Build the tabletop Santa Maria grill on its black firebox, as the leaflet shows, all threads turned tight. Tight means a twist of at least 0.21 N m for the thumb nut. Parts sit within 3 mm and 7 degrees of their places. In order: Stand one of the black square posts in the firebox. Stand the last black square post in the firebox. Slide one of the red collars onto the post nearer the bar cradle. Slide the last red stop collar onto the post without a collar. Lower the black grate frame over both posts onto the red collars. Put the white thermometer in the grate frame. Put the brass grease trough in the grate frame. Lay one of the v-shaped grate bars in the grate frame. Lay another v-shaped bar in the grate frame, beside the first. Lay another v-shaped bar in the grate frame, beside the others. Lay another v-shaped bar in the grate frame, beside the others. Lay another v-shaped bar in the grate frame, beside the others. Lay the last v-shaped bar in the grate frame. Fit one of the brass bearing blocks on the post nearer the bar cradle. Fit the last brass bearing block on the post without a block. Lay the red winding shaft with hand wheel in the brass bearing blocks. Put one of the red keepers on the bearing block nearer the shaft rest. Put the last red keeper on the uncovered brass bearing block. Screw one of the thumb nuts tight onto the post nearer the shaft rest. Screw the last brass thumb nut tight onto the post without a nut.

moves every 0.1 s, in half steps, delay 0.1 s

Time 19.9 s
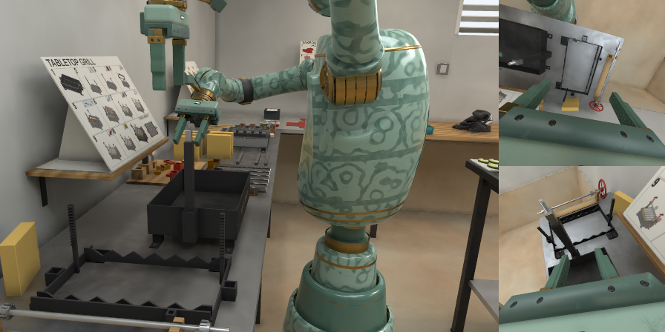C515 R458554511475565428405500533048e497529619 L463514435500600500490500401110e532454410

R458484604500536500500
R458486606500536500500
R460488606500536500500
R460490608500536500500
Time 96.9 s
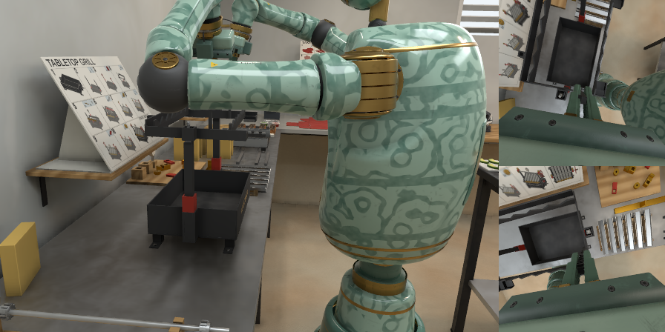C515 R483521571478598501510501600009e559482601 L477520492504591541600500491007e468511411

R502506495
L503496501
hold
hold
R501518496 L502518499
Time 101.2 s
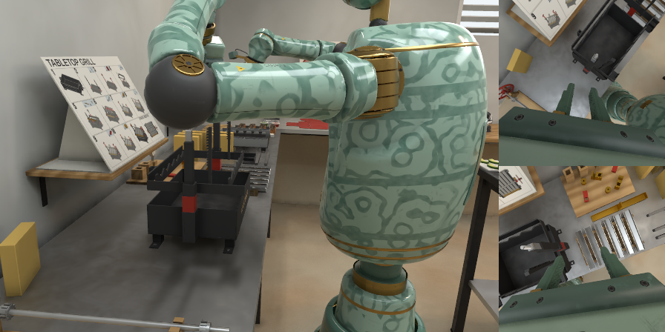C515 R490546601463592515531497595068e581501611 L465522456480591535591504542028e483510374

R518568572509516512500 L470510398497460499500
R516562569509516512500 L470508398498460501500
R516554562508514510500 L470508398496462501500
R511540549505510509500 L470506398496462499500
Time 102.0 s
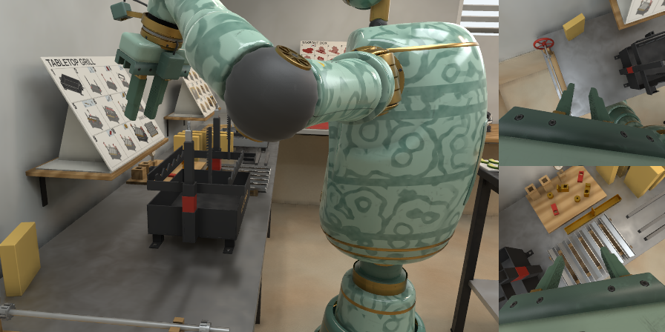C515 R495565622456585529546494588068e591508611 L453525413465592517554505584028e510506350

L485498446498480501500
L492500473498488501500
L498500490
hold
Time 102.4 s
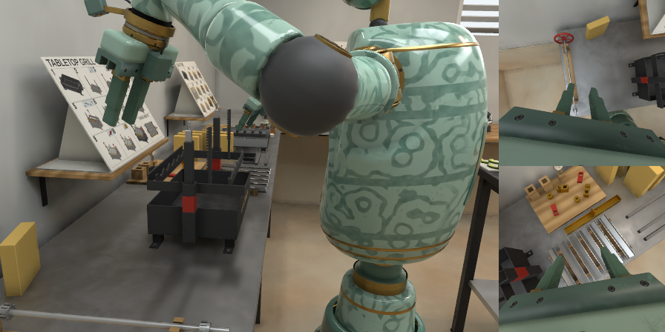C515 R495565622456585529546494588068e591508611 L450525404463592512543506590028e514505348

hold
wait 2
L501498502
L501498504
hold
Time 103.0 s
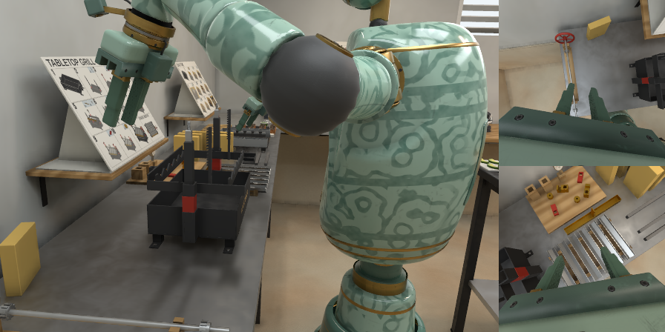C515 R495565622456585529546494588068e590508612 L450525404463592511543506590028e514505348

L500500500
hold
hold
B500499501
B499495505
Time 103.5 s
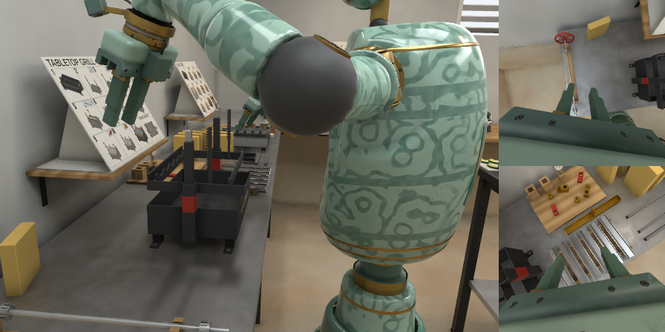C515 R495565622456585529546494588068e590508612 L450525404463592511543506590028e514505349

B497489512
B496484518
B494479524
B493473530
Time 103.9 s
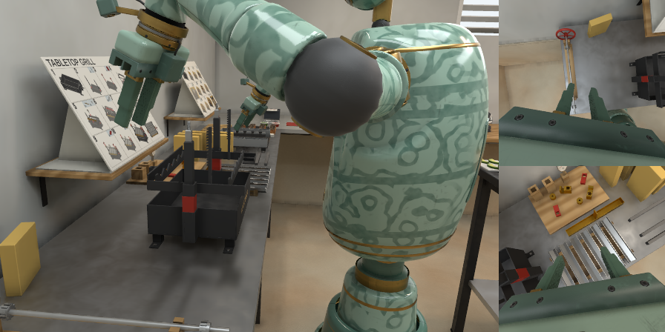C515 R492565623454585527542494591068e587508617 L457525403462592510538506592028e523505351

B493468536
B492464540
B490459545
B490455549
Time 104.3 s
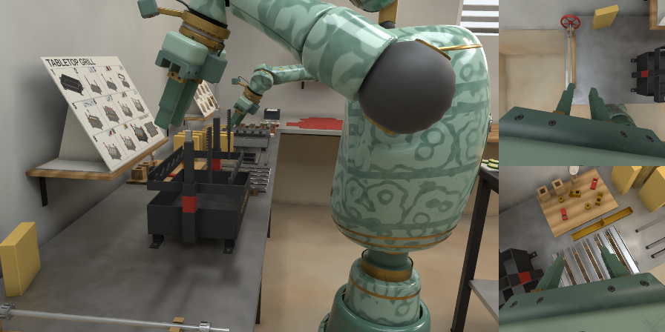C515 R483565625452585522531494595068e578508630 L474525402461592505528506596028e546505358

B490452553
B489450555
B489449557
B489447559
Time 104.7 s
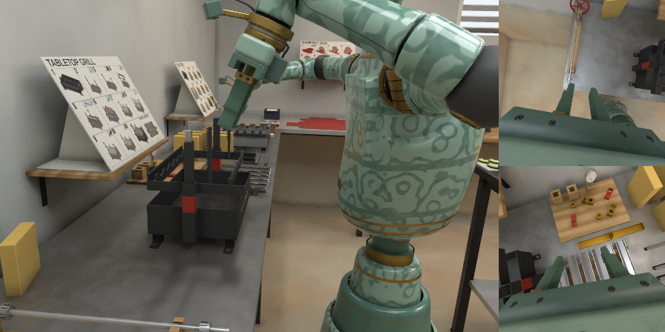C515 R470565626449585513515494599068e564508646 L497525404461592499512506599028e575505372

B488447559
B488446559
B489447558
B489449557
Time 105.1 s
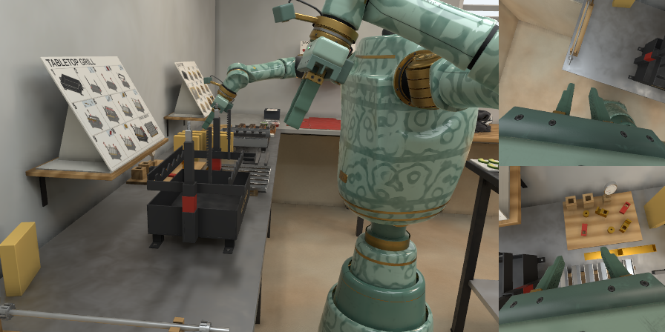C515 R457565624447585504498494600068e545508660 L522525411462592492495506600028e604505392

B489451555
B490454551
B490457548
B491461543
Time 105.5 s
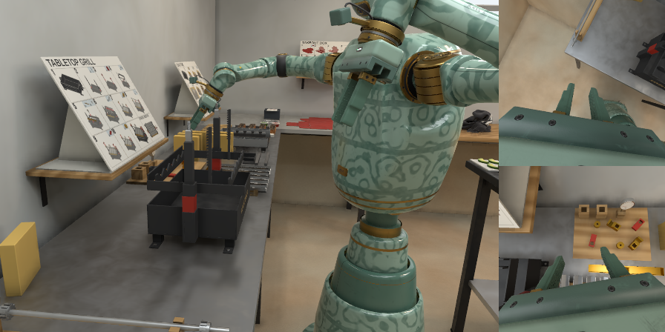C515 R445565621447585496483494598068e527508670 L542525420463592486479506598028e626505414

B492465538
B493470533
B494474529
B495480522
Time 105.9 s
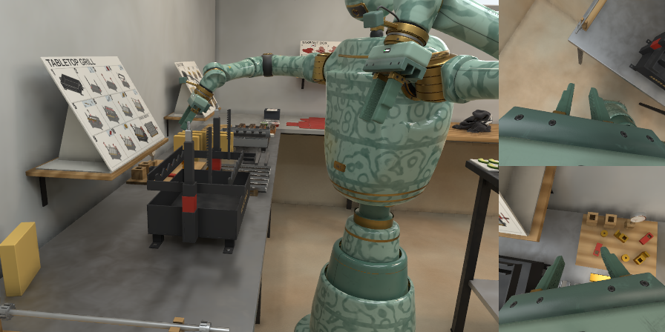C515 R438565618448585491473494596068e514508675 L554525427465592483470506595028e639505430

B496486516
B498492509
hold
hold
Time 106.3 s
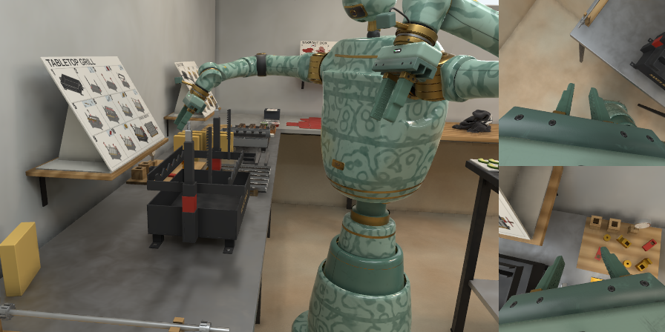C515 R435565617448585489470494595068e510508676 L558525430466592482467506594028e642505436

hold
hold
hold
hold
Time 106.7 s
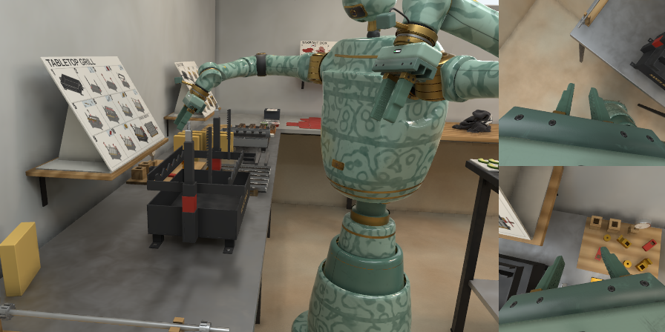C515 R435565617448585489470494595068e510508676 L558525430466592482467506594028e642505436

R501500498e502516501
Re502524501
Re502524501
R502500501e504522502
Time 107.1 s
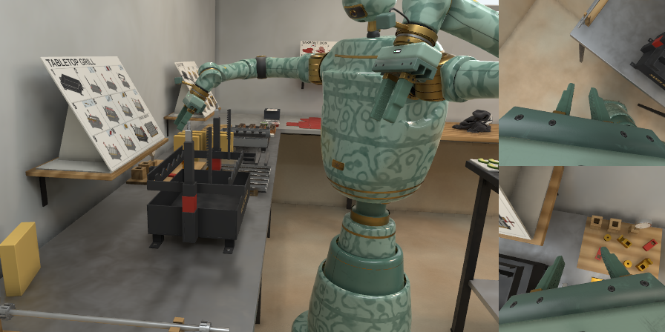C515 R435565616448585490470494595068e511512676 L558525430466592482467506594028e642505436

Re504522502
Re501522498
R500500500498500499500e503524499
R500502500e503526499
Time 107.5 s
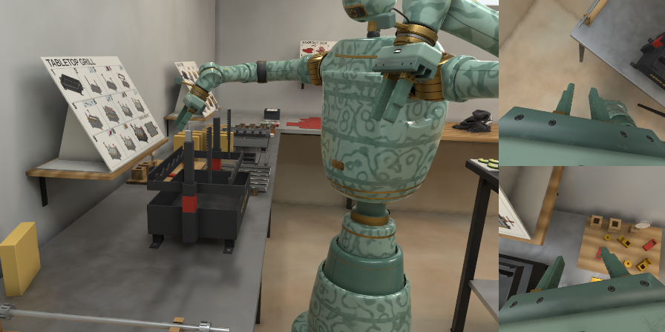C515 R436565616448585489470494595068e511517676 L558525430466592482467506594028e642505436

Re502530496
R502500501e504530497
R502500501e505530498
Re503532495
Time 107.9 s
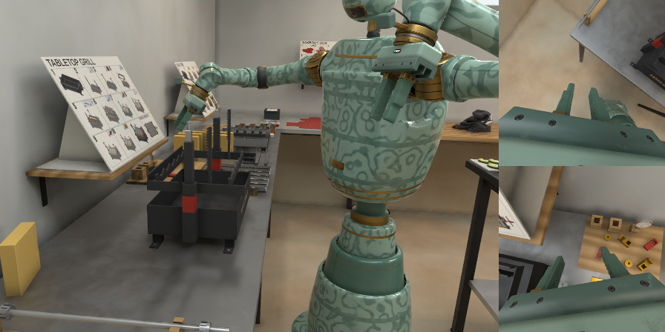C515 R436565616448585489470494595068e512523676 L558525430466592482467506594028e642505436

hold
R500500500
hold
hold
R487480514498506504500
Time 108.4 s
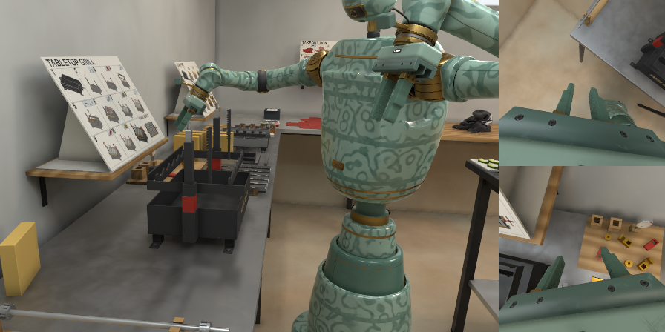C515 R435565616448585489470494595068e512525675 L558525430466592482467506594028e642505436

R470466530497510507500
R458478556495516511500
R453502577493520514500
R458534589492520516500
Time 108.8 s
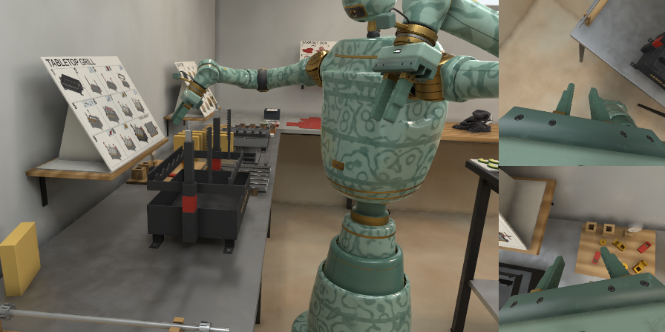C515 R429561624442581492479495598068e514523678 L558525430465592482467506594028e642505436

R468558587494520517500
R471568581496520518500
R465570579496522518500
R462572577496522518500
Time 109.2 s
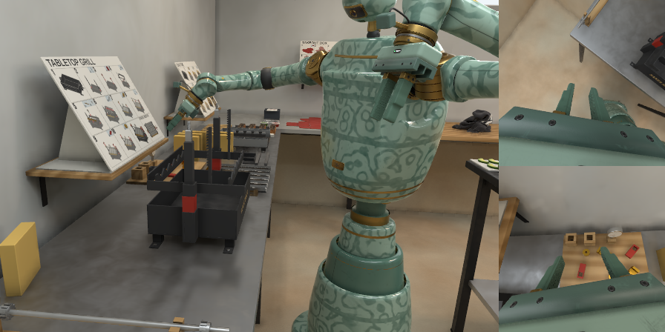C515 R421572642432573497494498600068e519523681 L558525430465592482467506594028e642505436

R460572576497520516500
R461568572499516513500
R463564564500512509500
R470550550501506507500
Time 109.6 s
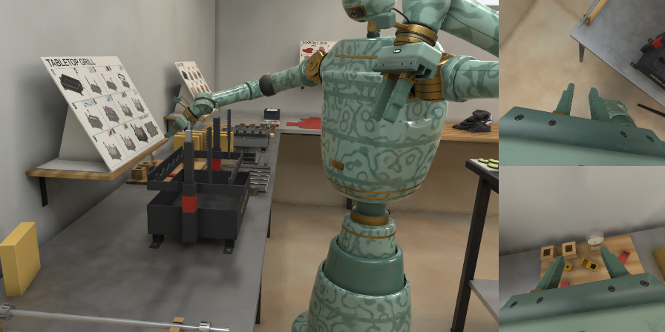C515 R412587657425566505507500600068e518532678 L558525430466592482467506594028e642505436

R479534534500504504500
R490516517
hold
hold
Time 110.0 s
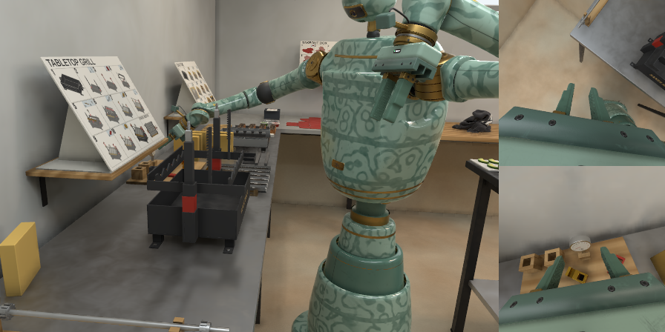C515 R408593664424565507509500600068e517536675 L558525430466592482467506594028e642505436

hold
R481510502501500503500
R461518504
R453526502501500503500
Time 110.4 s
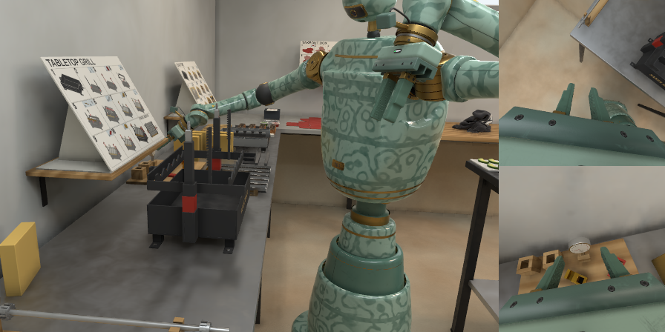C515 R405595664423564507509500600068e515539671 L558525430466592482467506594028e642505436

R457528502501500503500
R464526501
R471522502
R482512500
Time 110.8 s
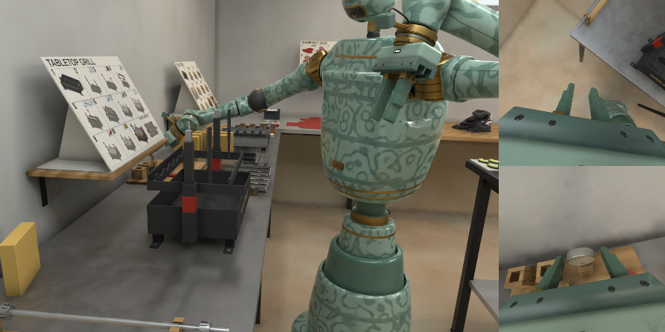C515 R396601665423563507509500600068e507544660 L558525430466592482467506594028e642505436

R493504501
hold
R500498500500500500460
R500498500500500500460
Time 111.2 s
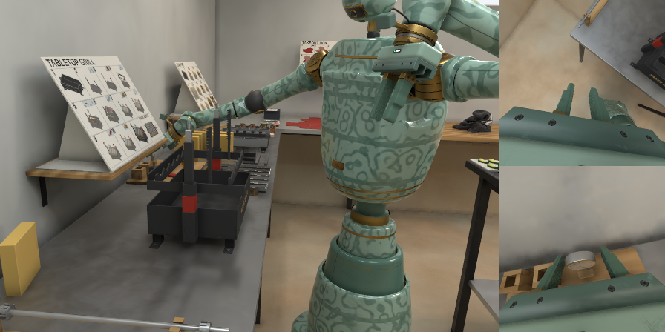C515 R396601665423563507509500600051e506544659 L558525430466592482467506594028e642505436

R500498500500500500460
R500500500500500500490
R500500500500500500490
R502500501500500500490
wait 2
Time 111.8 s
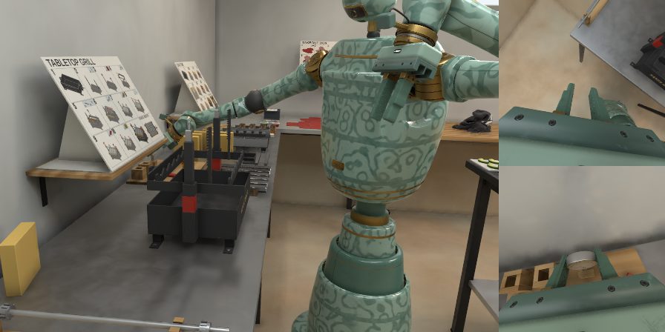C515 R395601665423563507509500600047e506544659 L558525430466592482467506594028e642505436

hold
hold
R500474500
R501448498
R504430495
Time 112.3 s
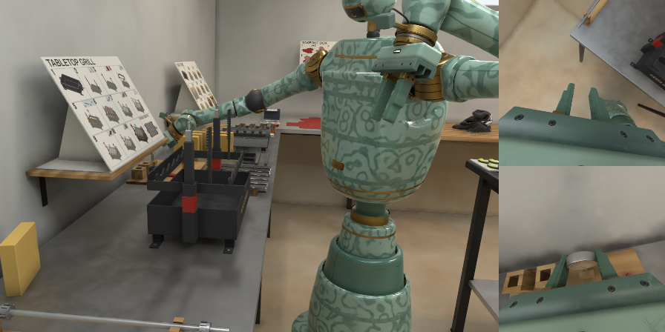C515 R396596665423563508509500600047e507542662 L558525430466592482467506594028e642505436

R509426485
R522424462
R533426438
R540426428
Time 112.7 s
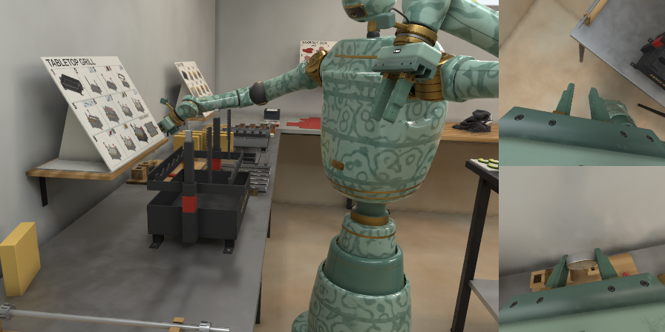C515 R400581657423563508509499600047e511535671 L558525430466592482467506594028e642505436

R541428427
R542430425
R541434422
R539440421e490466502
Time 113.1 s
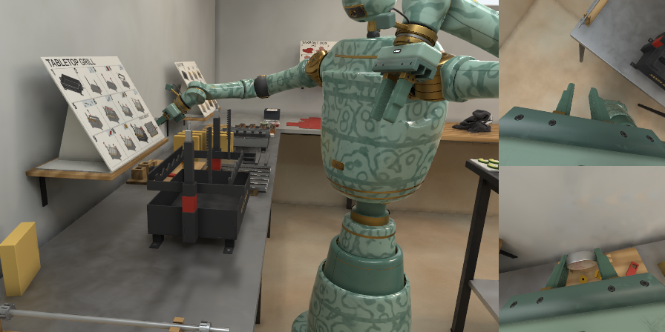C515 R409566641423563508509499600047e513529674 L558525430466592482467506594028e642505436

R538444425e482442500
R535448430500498500500e480428500
R534456437e482434496
R536460437e479438488
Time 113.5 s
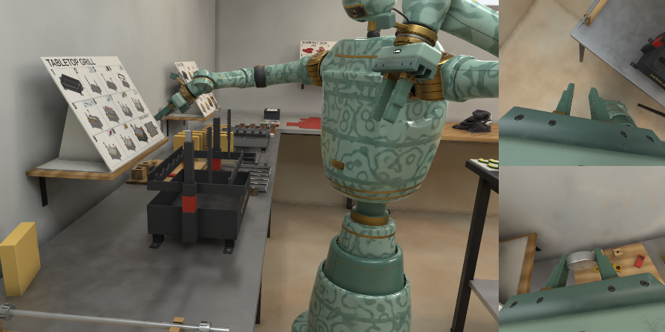C515 R417556627422563507509500600047e509517674 L558525430466592482467506594028e642505436

R538464434e476440480
R540466430e474438475
R543466423e471438467
R547468414e465440453
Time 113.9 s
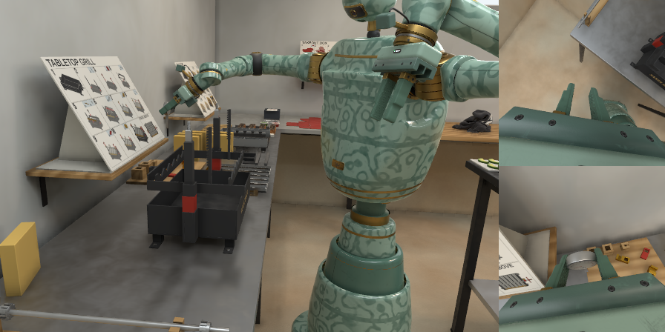C515 R425550612423563507509500600047e504504669 L558525430466592482467506594028e642505436

R551468407e462446445
R553470406e465454437
R553472406e465456428
R553472406
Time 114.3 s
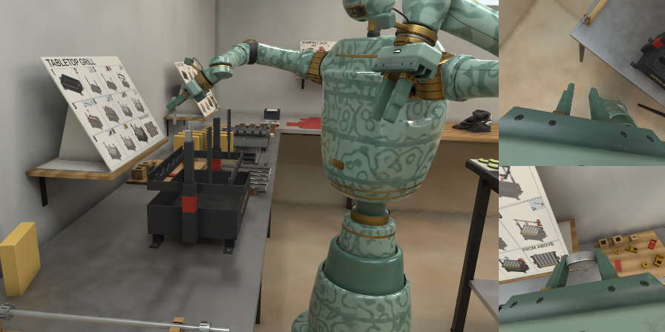C515 R436544592423563507509500600047e497494657 L558525430466592482467506594028e642505436

R553470406
R553472406e477454412
R552472403e484446402
R550474404e493446397
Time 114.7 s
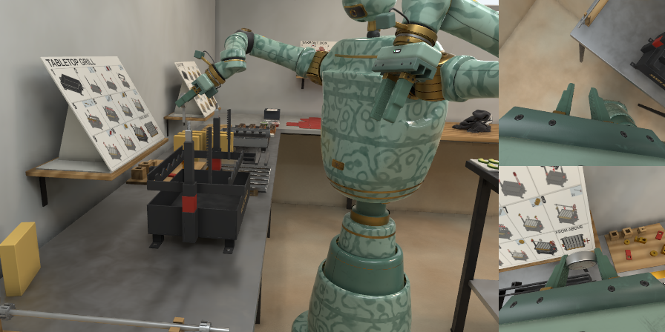C515 R447538573423563507509500600047e492484638 L558525430466592482467506594028e642505436

R544478401e499452394
R531488397
R515498394e503488391
R497512395e507498391
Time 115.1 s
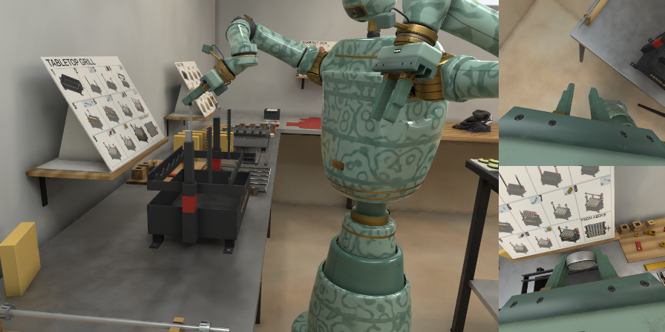C515 R453536551423564508509499600047e492477615 L558525430466592482467506594028e642505436

R480522398
R466530402
R458538407498498499500
R451540413
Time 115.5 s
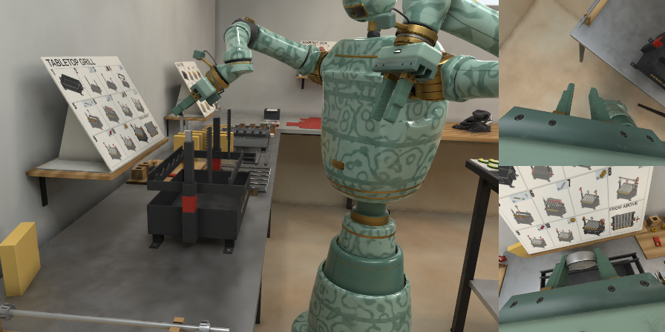C515 R447542530424564508510499600047e493484594 L558525430466592482467506594028e642505436

R448542418
R446542422
R452538433
R461528451
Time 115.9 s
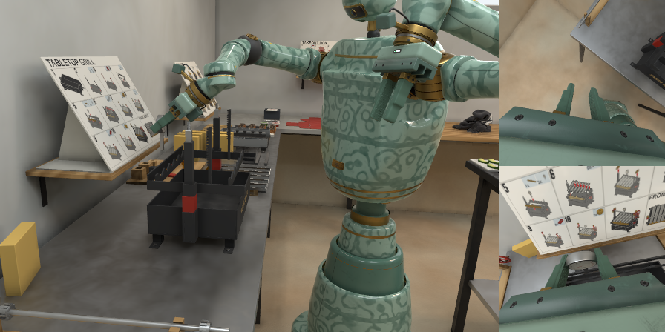C515 R436551513424565508510499600047e498499576 L558525430466592482467506594028e642505436

R475516473
R489506490
hold
hold
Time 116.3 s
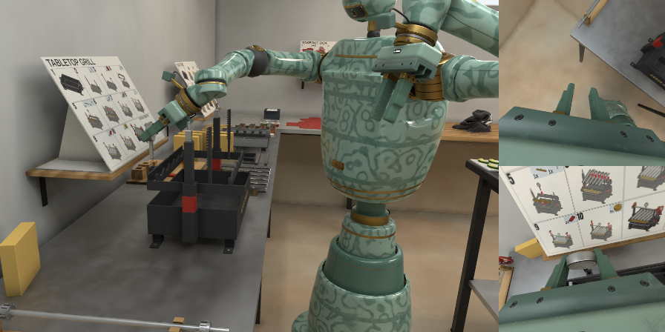C515 R433553509424564507509500600047e501503571 L558525430466592482467506594028e642505436

hold
R499500502
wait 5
R501498503
hold
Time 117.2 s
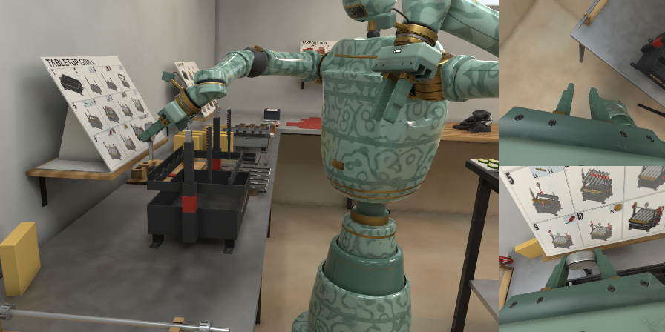C515 R433554509424564507509500600047e501503571 L558525430466592482467506594028e642505436

R499498502
hold
hold
R505506503499500502500
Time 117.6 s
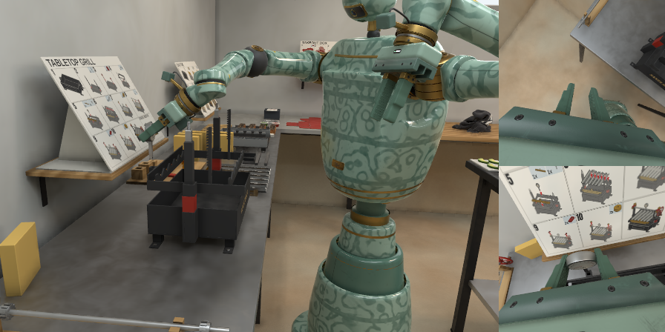C515 R433554510424564507509500600047e501503571 L558525430466592482467506594028e642505436

R507514503498500504500
R505516504
R501514503
R499512502
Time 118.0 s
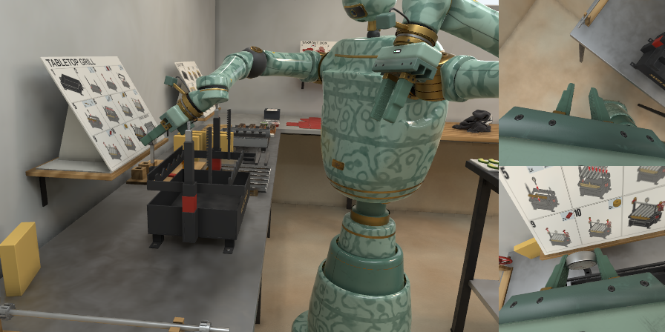C515 R433557510423563507509500600047e500505572 L558525430466592482467506594028e642505436

R500510500
R500512500
R500514500
R502514501e504500497
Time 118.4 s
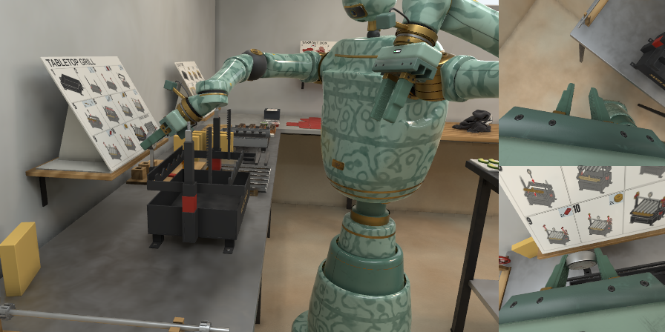C515 R433560510423563507509500600047e501507572 L558525430466592482467506594028e642505436

R500512500e505498494
R500506500
hold
hold
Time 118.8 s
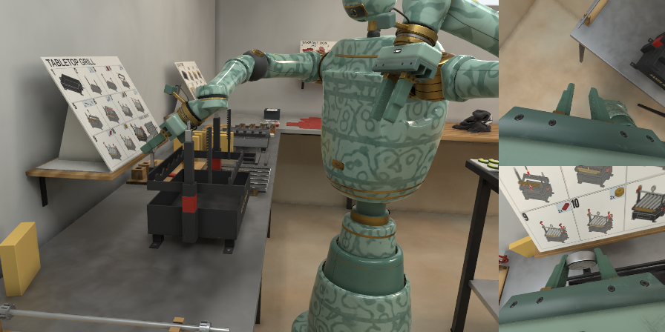C515 R433562510423563507509500600047e501506571 L558525430466592482467506594028e642505436

hold
R500510500
R500520500
R500516500
hold
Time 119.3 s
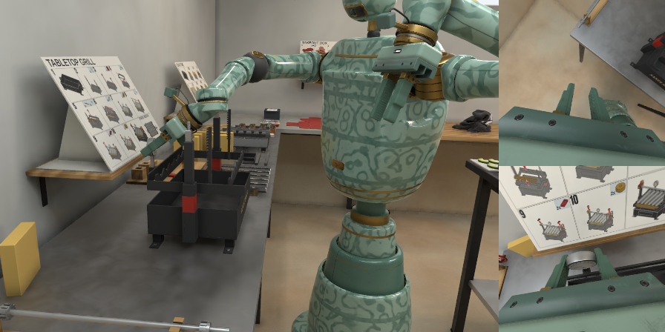C515 R433565510423563507509500600047e502508570 L558525430466592482467506594028e642505436

hold
R500500500500500500515
hold
hold
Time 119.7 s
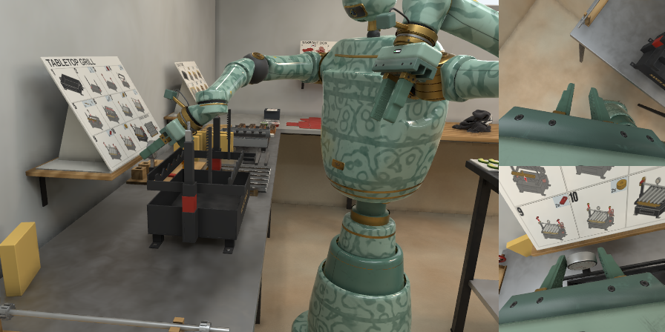C515 R433565510423563507509500600062e502509570 L558525430466592482467506594028e642505436

R501498503
hold
hold
hold
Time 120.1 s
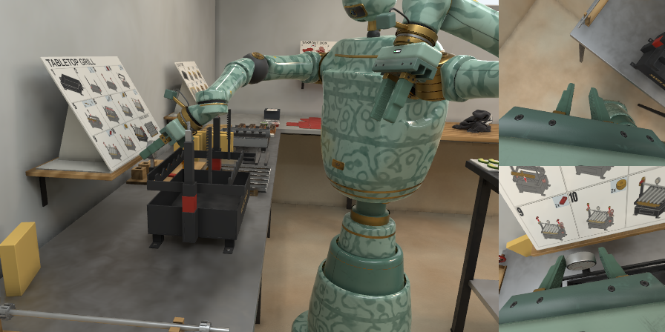C515 R433565510423563507509500600062e502508570 L558525430466592482467506594028e642505436

R521482499
R542466500498500499500
R552458516497500492500
R551462537500500482500
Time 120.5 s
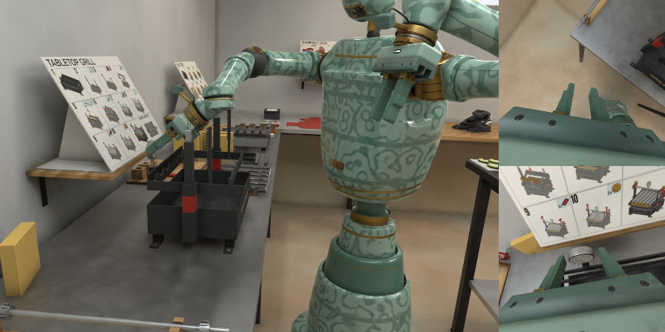C515 R440559511424565506509501600062e499501574 L558525430466592482467506594028e642505436

R539470563498500471500
R529478580497502463474
R524482589496502461500
R526484594496500461500
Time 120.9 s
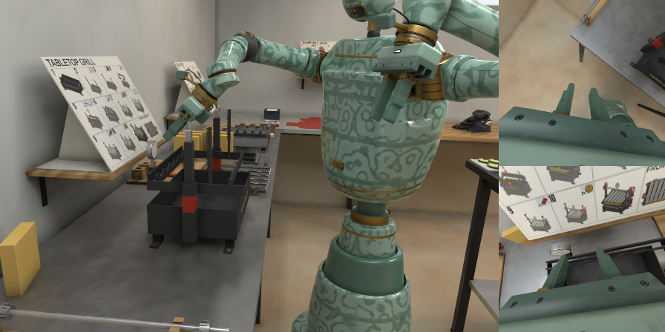C515 R447554526440580505509501600036e492491592 L558525430465592482467506594028e642505436

R527484601498500462500
R528486606498500462500
R528488610497500463500
R525492611497500468500
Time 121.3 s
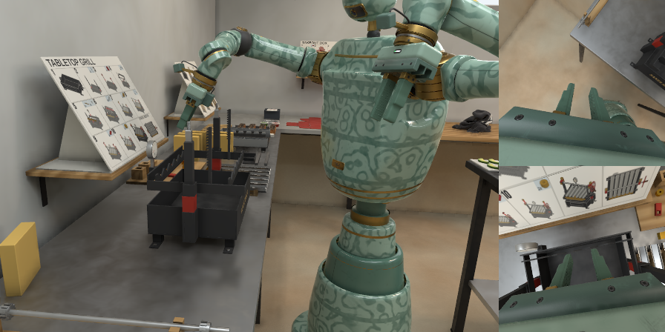C515 R453551547463593503509501600036e488488615 L558525430465592482467506594028e642505436

R523496610498502472500
R522500612499502475500
R520504613499500478500
R518512612500500482500
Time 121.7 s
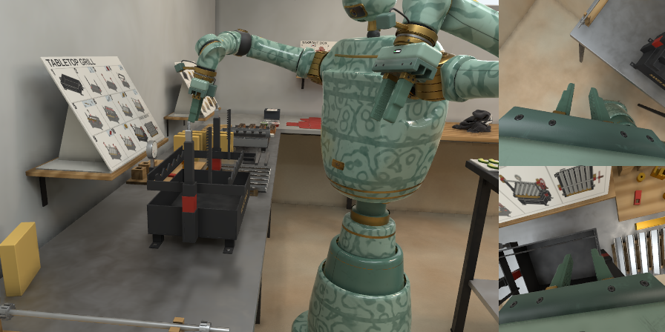C515 R458551570480598501509501600036e490489638 L558525430465592482467506594028e642505436

R515522609500500487500
R511530609501500489500
R507540607502500492500
R505546602
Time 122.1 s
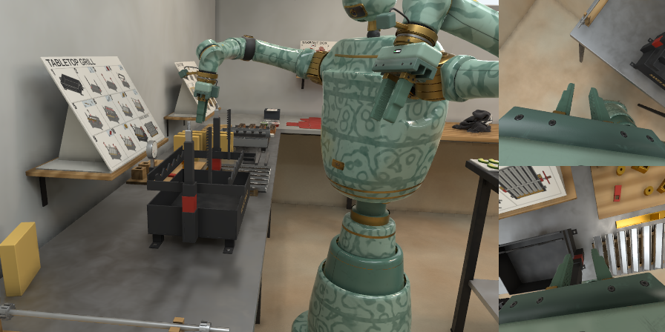C515 R460557593487599500509501600036e497494657 L558525430465592482467506594028e642505436

R504552599
R502554598
R503556597501500503500
R503558597502500505500
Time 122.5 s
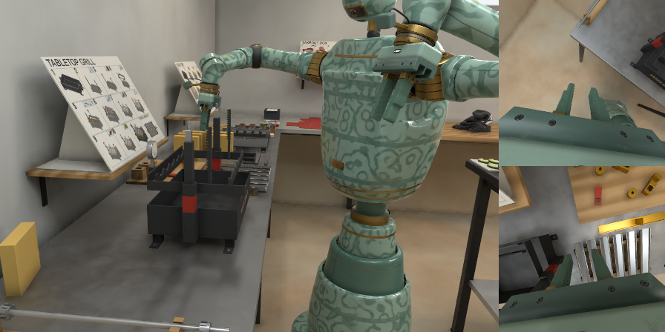C515 R461568613487599500509501600036e507502672 L558525430465592482467506594028e642505436

R504556595
R504558595502502505500
R503558597
R504558595500500504500
